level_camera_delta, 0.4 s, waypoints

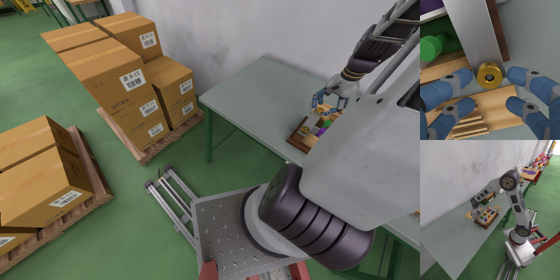R 488 421 450, 10 99 6, -50 0 87, 35, tips 18 -25 146, 18 25 146, -18 25 146, -18 -25 147. Base. Camera 519, 0 83 56, 100 0 0

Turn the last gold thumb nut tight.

R490499509501403500499t500500500i500500500m500500500r500500500 B500500500
